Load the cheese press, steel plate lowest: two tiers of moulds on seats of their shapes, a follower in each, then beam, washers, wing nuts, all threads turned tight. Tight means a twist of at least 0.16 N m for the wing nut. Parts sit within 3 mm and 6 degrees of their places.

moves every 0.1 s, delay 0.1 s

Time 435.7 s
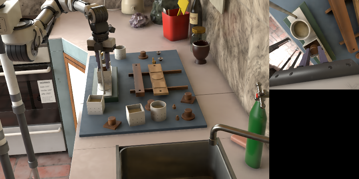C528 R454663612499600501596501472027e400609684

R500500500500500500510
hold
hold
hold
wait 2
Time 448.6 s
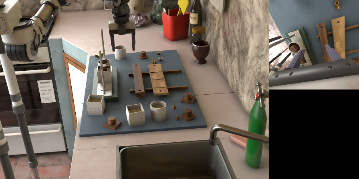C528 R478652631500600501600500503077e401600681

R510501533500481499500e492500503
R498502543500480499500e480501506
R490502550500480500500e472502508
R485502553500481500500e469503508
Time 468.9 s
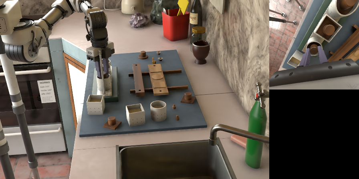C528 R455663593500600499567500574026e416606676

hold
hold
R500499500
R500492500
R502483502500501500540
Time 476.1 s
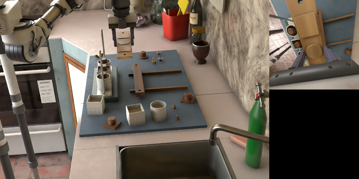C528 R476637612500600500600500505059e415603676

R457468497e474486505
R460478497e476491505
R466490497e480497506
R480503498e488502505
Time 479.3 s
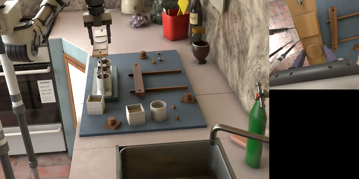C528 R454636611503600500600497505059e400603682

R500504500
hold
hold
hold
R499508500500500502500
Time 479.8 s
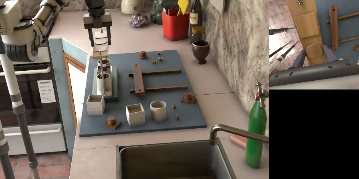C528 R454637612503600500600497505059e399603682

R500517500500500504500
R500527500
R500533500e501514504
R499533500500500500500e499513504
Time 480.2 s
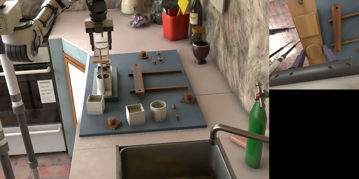C528 R454646612500600500600500505059e401607683

R500529500e500513504
R500522500e500511503
R500516500e500506501
R499512500
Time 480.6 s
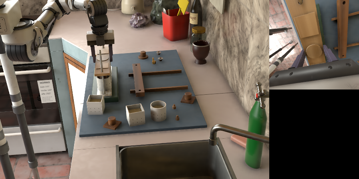C528 R454657612499600500600501505059e401611684

R500510500
R500506500
hold
hold
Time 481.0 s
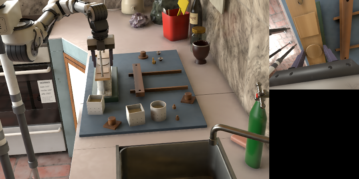C528 R454661612499600500600501505059e401613685

R500501500500500500510
hold
hold
hold
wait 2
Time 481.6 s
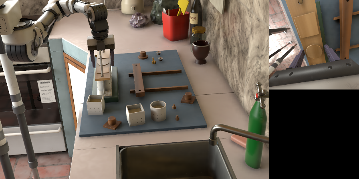C528 R454661612500600500600500505069e401613685

R500494500
R500484499
R507476494
R520472484500499500500
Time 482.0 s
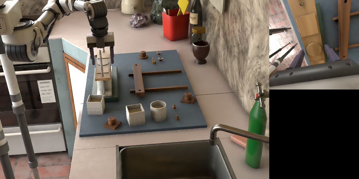C528 R454657611500600500600500505069e401612685

R530477475500498500507e537479480
R535487471500497500500e540480476
R532496474
R525500480500498500500
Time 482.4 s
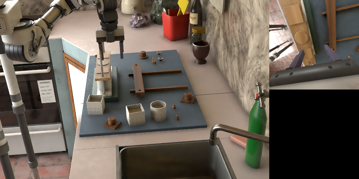C528 R468649599499600500600500508076e418603674

R517501486
R511500491
R511501489
R517502483500499499500
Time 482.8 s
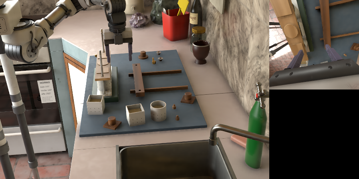C528 R474649594499600500600501509076e425603669

R524504472500498499500e527495477
R528505461500497500500e534494468
R525505455500497500500e536496463
R519504453500497499500e532497463
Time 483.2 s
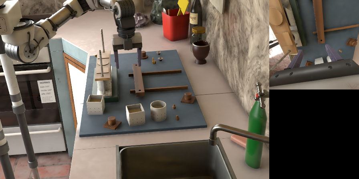C528 R483651581500600501599500513076e435601660

R512503457500497499500e526498467
R506503466e519499474
R503502476499499500500e511500484
R501501486
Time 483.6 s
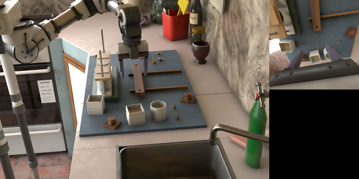C528 R487652563500600501599500516076e447600644

R500502486500499500500
R500503478
R500506466500498499500
R500511455e517501466
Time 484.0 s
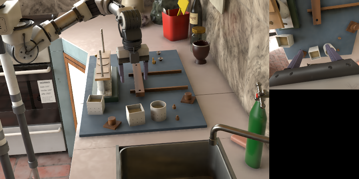C528 R487653556500600501598500517076e450601640

R500517456500498500500e517503464
R500523465500498500500e514508472
R500524478e510511483
R499519491e505509494
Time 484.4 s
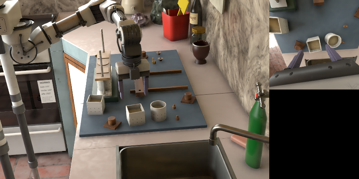C528 R487661539501600501598499520076e456603626

R500512498
R500505500
hold
hold
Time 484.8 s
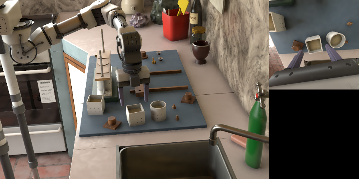C528 R487665538501600500598499520076e458605624

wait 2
R500508500
R500516500500499500500
R501521500
R501521500e502508501
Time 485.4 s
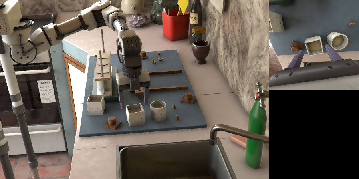C528 R487670538501600500598499521076e458607624

R500517500e502506499
R500512500e501505501
R500506500e501504500
Re500501501
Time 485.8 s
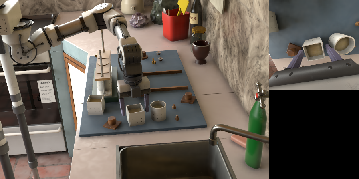C528 R487676538501600500598499521076e459610624

R500500500
R500500500500500500473
hold
hold
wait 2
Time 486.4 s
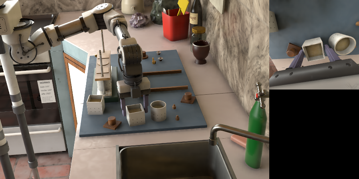C528 R487677538501600500598499521058e459611624

hold
hold
hold
R500490501
R500479505
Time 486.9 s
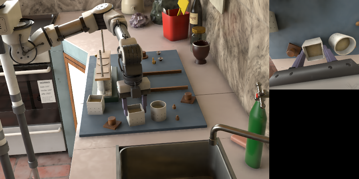C528 R487676538501600501598499521057e459611624

R500468518500501500500e490483514
R499464532501502499500e484480526
R499467543501502499500e480483534
R499474549501502500500e477487538
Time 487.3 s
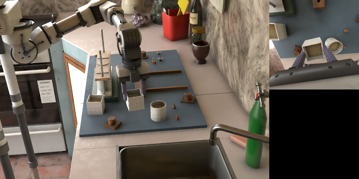C528 R487661550502600501598498519057e453603634

R499479553502502500500e475490538
R499482555502503499500e473493538
R499483555502503499500e471494537
R497483554502503499500e470495534
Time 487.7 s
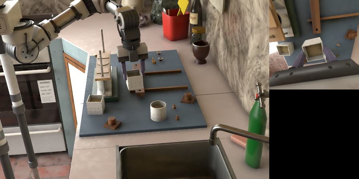C528 R487653573503600503599496515057e442600651

R492481552502503499500e467495533
R485480548502503499500e464494531
R475480535502503499500e466492524
R469482521502503499500e471492518
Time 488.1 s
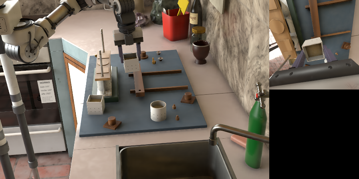C528 R483646592505600505599494511057e431598662

R473487508e481493510
R480492500501501500500
R485496497
R485496497
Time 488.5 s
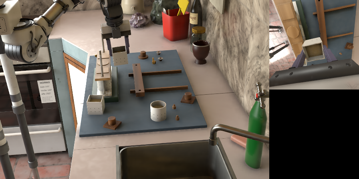C528 R473641595506600507599493508057e422595668

R475495494501501500500
R465495491501502500500e487491503
R463503491501502500500
R468512493501502500500
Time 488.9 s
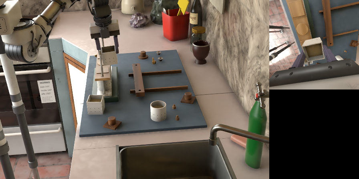C528 R461640593507599508600493506057e418593670

R481516496500501500500e502514506
R493515498e510522505
R499509499e509516503
hold
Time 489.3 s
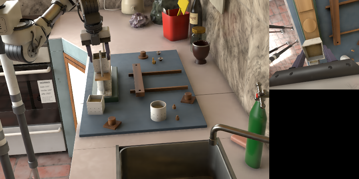C528 R454646592507599508600493505057e418598672

hold
hold
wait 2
R499501499
R499503500
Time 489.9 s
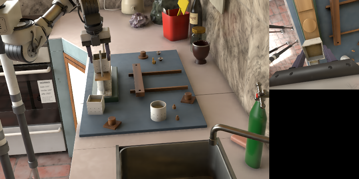C528 R454646592507599508600493505057e419599672

R501504501
R502503503
R502502503498500501500
R502502502496500503500
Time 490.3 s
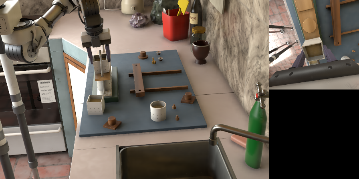C528 R454648592507599508600493505057e419600672

R501502501495500504500
R501502501496500504500
R500503501497500503500
R500503500497500502500
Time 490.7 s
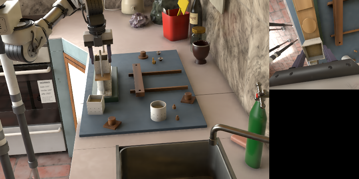C528 R455649593502600502600498505057e418604674

R500502500
R500500500501500500500
hold
hold
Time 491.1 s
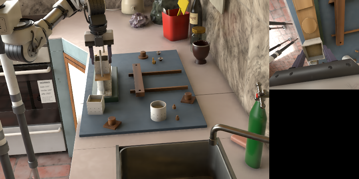C528 R455649593500600500600500505057e418605675

hold
hold
hold
R500500500500500500510
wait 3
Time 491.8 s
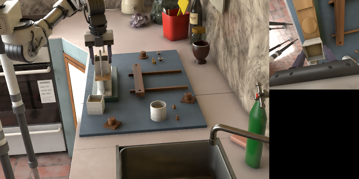C528 R455649593500600501600500505057e418605675

hold
hold
R500497500
R500490500
R501482495
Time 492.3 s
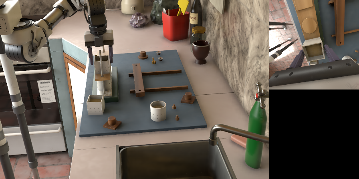C528 R455649593500600501600500505067e418605675

R503477483
R506481470500500500479e522480478
R508495459e529481471
R510508453e534487467
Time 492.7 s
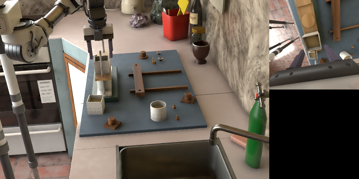C528 R456641586500600501600500505067e424599669

R510515452e542506466
R510519452499500499500e543515465
R510521453e537511463
R510521453e530504462
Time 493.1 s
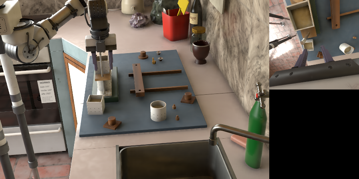C528 R459646565500600501600500505046e440599653

R509522454e527504461
R509525456e525506461
R509528458499500500500e522509463
R508530463e518511467
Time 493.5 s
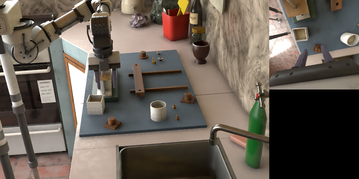C528 R463656546501600501600499505046e452601636

R506530473
R503527483
R501521492
R501513498
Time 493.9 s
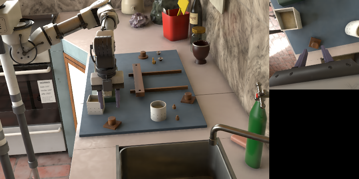C528 R465668533501600501600499505046e458606624

R500506500
hold
R500500500
hold
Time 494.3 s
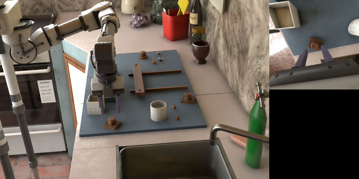C528 R465671533501600500600499505046e459608624

hold
R500505500
R500512500
R501516500
R500517500e501504501
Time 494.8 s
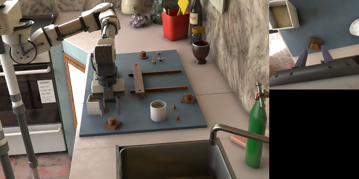C528 R465675533501600500600499505046e459610624

R500513500e501503500
R500509500
hold
R500502500
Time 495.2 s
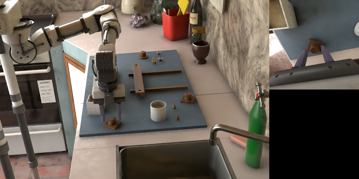C528 R465680533501600500600499505046e460612623

R500500500500500500473
hold
hold
hold
hold
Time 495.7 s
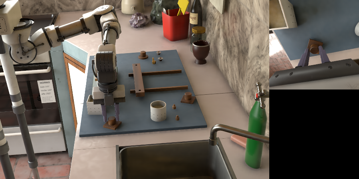C528 R465680533501600500600499505028e460612623

hold
R500500500500500500492
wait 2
R500491501
R501480503
R505469512500498500500
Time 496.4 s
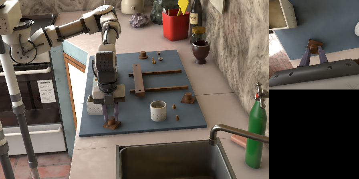C528 R465679533501600500600499505027e460612623

R510464522501496500500e488481518
R513465532502494501500e485481524
R516468538502493501500e483484527
R518472542502492501500e482488529
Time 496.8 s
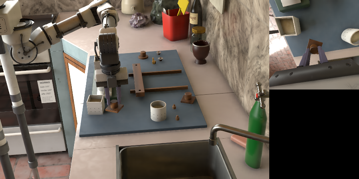C528 R469664541501600501599499511027e455605631

R519475544502492501500e482490527
R519477544502492501500e482491525
R518477544503491501500e482492523
R514476545503491501500e481491521
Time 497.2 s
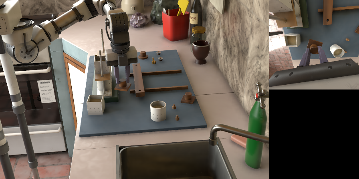C528 R478653560499600503597500523027e448600643

R509474545503491502500e479489521
R498473541502490502500e476487521
R487474535502490502500e475486519
R481478525502492501500
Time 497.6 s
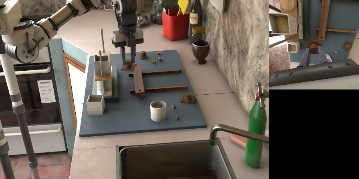C528 R481641580496600506592502538027e436594655

R480484516502495501500
R484490508502497501500
R489494504501498501500
R489495503500497501500
